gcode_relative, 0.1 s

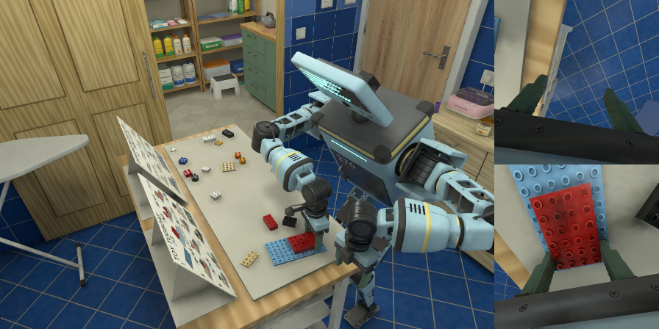R 421 112 877, 0 0 -100, -26 -97 0, 63. L 461 313 943, 1 0 -100, 0 100 0, 82. Base. Camera 1001 691 1764, -41 -70 -58, -84 53 -5

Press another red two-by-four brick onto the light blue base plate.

T1 G91 G1 X0.0 Y0.0 Z0.0 A0.0 B0.0 C0.0 S76.3
